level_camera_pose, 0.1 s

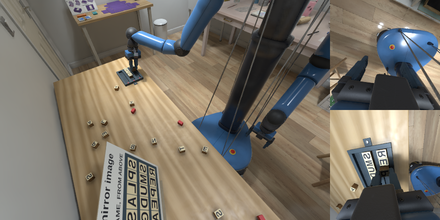R -259 618 907, -16 98 -10, 83 19 52, 25. L 491 823 422, 0 100 0, -67 0 74, 94. Base. Camera 1448, -4 77 63, 100 6 0
R435654477484598490583519552025 L623706355500600500433500574094 B500500500

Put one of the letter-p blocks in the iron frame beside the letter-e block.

R435656477483598490583519552015
